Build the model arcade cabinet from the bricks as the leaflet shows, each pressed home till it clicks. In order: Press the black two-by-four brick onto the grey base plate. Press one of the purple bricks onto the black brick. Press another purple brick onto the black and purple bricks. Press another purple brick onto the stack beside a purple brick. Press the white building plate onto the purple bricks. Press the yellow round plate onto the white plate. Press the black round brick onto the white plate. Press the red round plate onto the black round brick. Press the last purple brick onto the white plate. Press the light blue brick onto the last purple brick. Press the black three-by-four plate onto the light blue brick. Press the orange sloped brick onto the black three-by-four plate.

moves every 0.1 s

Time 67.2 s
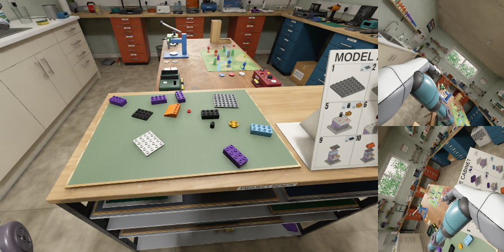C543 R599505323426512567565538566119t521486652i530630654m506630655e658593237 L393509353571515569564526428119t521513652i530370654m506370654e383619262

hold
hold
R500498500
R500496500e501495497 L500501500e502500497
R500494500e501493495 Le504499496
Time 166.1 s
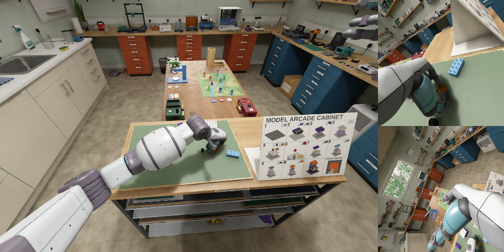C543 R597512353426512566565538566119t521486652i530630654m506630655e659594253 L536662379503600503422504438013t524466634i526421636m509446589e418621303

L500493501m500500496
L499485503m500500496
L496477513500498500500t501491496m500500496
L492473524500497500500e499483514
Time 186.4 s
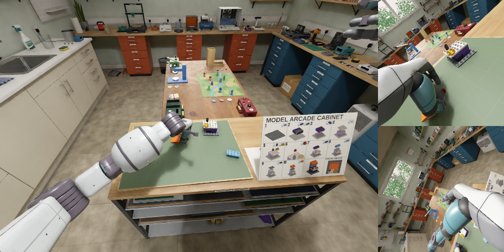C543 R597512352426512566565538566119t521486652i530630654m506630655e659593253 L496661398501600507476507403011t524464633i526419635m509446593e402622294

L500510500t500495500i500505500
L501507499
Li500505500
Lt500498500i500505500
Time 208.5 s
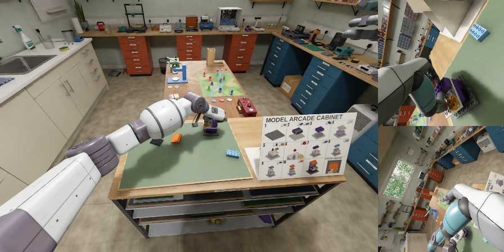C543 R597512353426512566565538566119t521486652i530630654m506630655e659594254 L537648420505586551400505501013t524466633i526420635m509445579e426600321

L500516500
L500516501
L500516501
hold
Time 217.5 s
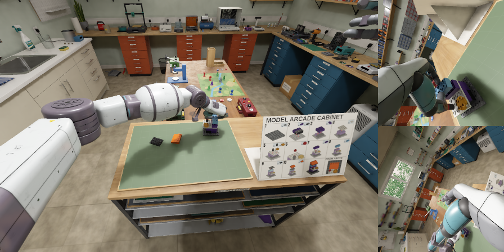C543 R597512352426512566565538566119t521486652i530630654m506630655e659593253 L537640419505587549400505501013t525466634i526420636m509445579e420570330

hold
hold
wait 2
L500502500499500501500
L500503500
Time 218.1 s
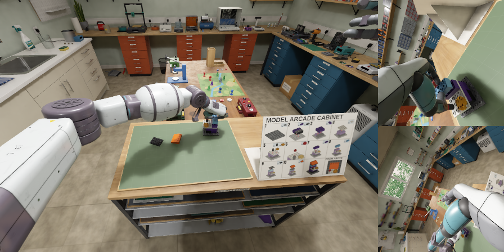C543 R597512352426512566565538566119t521486652i530630654m506630655e659593253 L537640419504587549400505501013t525466634i526420636m509445579e420570330

L501503500
L500503501
L500503501
L500503500
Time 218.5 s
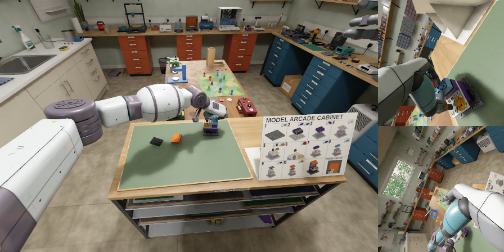C543 R597512352426512566565538566119t521486652i530630654m506630655e659593253 L537642419504587548400504501013t525466634i526420636m509445579e421571330

L500504500
L500507500
L500510500
L500513500
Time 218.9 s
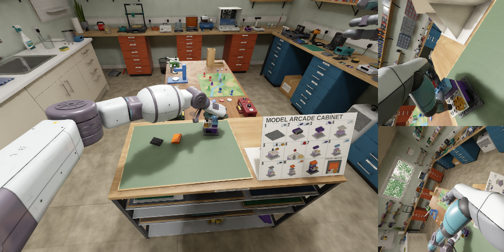C543 R597512353426512566565538566119t521486652i530630654m506630655e659594254 L538643419504587549400504501013t524466633i526420636m509445579e421572331

L500516500
L500517500
L500516500
hold
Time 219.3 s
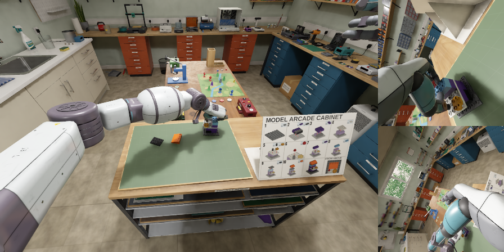C543 R597512353426512566565538566119t521486652i530630654m506630655e659594254 L538644420504587549400505500013t522466632i526419635m509445579e422573331

hold
hold
L500510501t503486495i503517493
L500506501t501495499i501506498
L499503500500500500500t500501500i500501500
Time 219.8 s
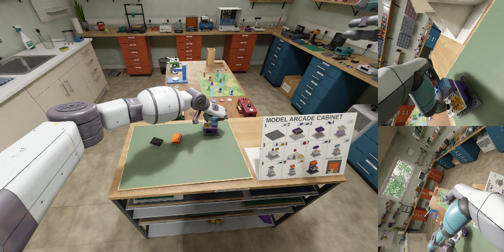C543 R597512353426512566565538566119t521486652i530630654m506630655e659594253 L537644419504587548400504500013t522466632i526419636m509445579e421573331

L499501500i500499500
L499500501501500500500t500502500
L499498501i500499500
Lt500504501i499497500
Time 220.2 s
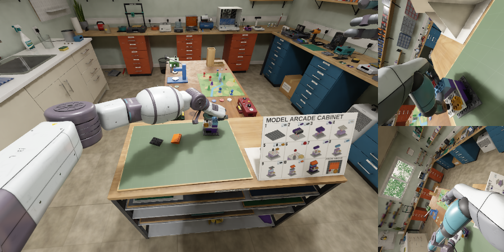C543 R597512352426512566565538566119t521486652i530630654m506630655e659593253 L537643418504587549400504500016t522467632i526417636m509445579e420573330

L500500500t501506500i499494499m500501504
Lt502505501i499494499m500500507
Lt502501500i500497499m500500507
Lm500500508
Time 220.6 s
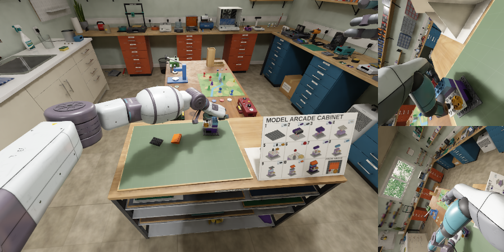C543 R597512352426512566565538566119t521486652i530630654m506630655e659593253 L537643419504587549400505500024t523473633i525411635m509445585e420573330

Li500501500m500500506
Lm500500505
hold
hold
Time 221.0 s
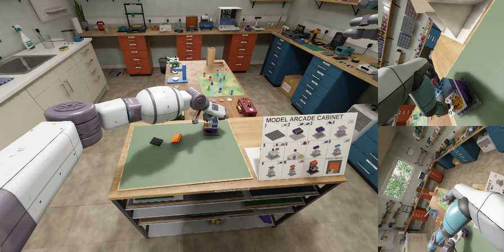C543 R597512352426512566565538566119t521486652i530630654m506630655e659593253 L537643419504587549400505500023t524472633i525412635m509445592e420573330

L499492499
L495483498499500500500e493488501
L480481494496503500500e481487497
L463487488493505500500t501502500i500498500e470494492
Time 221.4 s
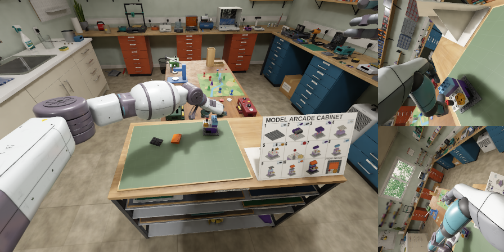C543 R597512353426512566565538566119t521486652i530630654m506630655e659594253 L531637417505589546400504503023t524472633i525412635m509445592e416569330

L451495485491506501500t500506502i499495502e463501488
L447498485490507501500t499509508i498492507e464504486
L447503484490507501500t496507508i498493507e466506485
L448505485490507501500t499504505e469505484
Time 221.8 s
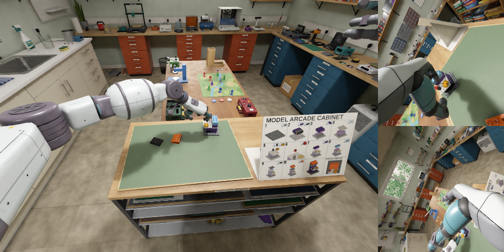C543 R597512352426512566565538566119t521486652i530630654m506630655e659594253 L510636410508594534401504511036t522480640i523403642m509445592e401570324

L449507484491506502500e472505485
L449508484491506502500e474504485
L448511484491506502500e476504486
L448512485491506502500e479503487
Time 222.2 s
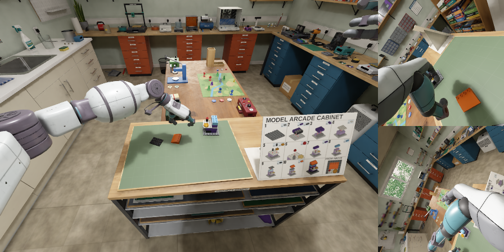C543 R597512352426512566565538566119t521486652i530630654m506630655e659594253 L488640402508597522402503520036t523481641i523403642m509445592e388571317

L449512485491507503500e481502488
L449512485491507503500e484502489
L450516485491506503500e486503489
L453516486491506503500e489502491
